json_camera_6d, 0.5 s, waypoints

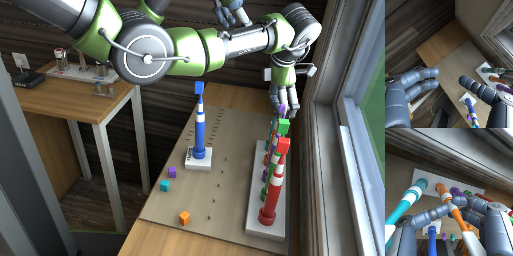R 227 -28 764, 9 92 37, 15 35 -92, 0, tips 0 -7 126, 12 13 130, -12 4 128. L 122 -282 841, 28 52 81, 52 62 -58, 33, tips 0 25 129, 12 -25 130, -12 -25 131. Base. Camera 623, 1 -80 -60
{"right": {"position": [0.227, -0.028, 0.764], "rotation": [0.985, -0.141, 0.103, 0.147, 0.353, -0.924], "gripper": 0.000, "thumb": [0.000, -0.007, 0.126], "index": [0.012, 0.013, 0.130], "middle": [-0.012, 0.004, 0.128]}, "left": {"position": [0.122, -0.282, 0.841], "rotation": [0.805, -0.586, 0.096, 0.522, 0.622, -0.584], "gripper": 0.033, "thumb": [0.000, 0.025, 0.129], "index": [0.012, -0.025, 0.130], "middle": [-0.012, -0.025, 0.131]}, "base": [0.000, 0.000, 0.000]}

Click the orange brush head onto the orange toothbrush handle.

{"right": {"position": [0.225, -0.021, 0.767], "rotation": [0.984, -0.141, 0.111, 0.155, 0.350, -0.924], "gripper": 0.000, "thumb": [0.000, 0.000, 0.122], "index": [0.012, 0.002, 0.125], "middle": [-0.012, 0.000, 0.126]}, "left": {"position": [0.124, -0.281, 0.841], "rotation": [0.805, -0.585, 0.100, 0.524, 0.621, -0.584], "gripper": 0.033, "thumb": [0.000, 0.025, 0.129], "index": [0.012, -0.025, 0.131], "middle": [-0.012, -0.025, 0.131]}, "base": [0.000, 0.000, 0.000]}
